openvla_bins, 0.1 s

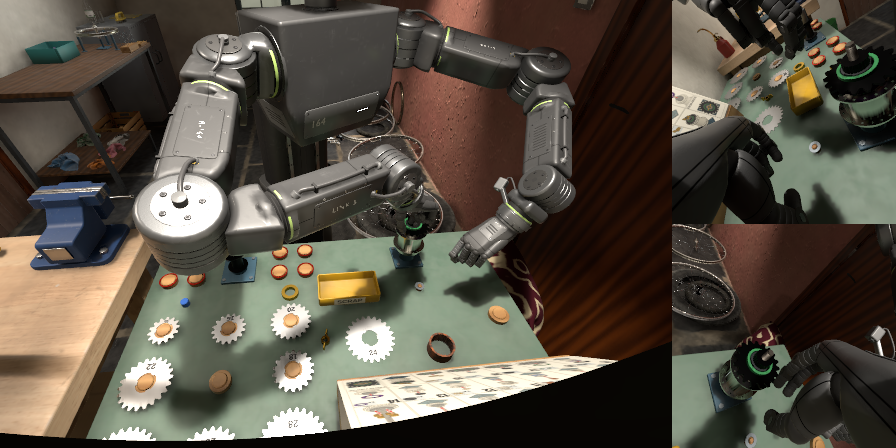R 151 3 646, 1 74 67, 76 -44 48, 22, tips 13 24 103, 20 59 105, 5 59 104, -9 34 55, -18 33 49. L 280 75 665, -3 68 73, 92 -27 29, 19, tips 14 -17 91, 14 -61 91, 5 -36 63, -8 -34 56, -18 -32 50. Base. Camera 1404, 0 -75 -66

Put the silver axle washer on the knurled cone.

120 143 118 128 136 135 89 128 121 130 128 131 129 128 131 129 128 128 128 128 128 128 119 132 131 126 134 132 62 128 128 128 128 128 128 128 128 128 128 128 128 128 128 128 128 128 128
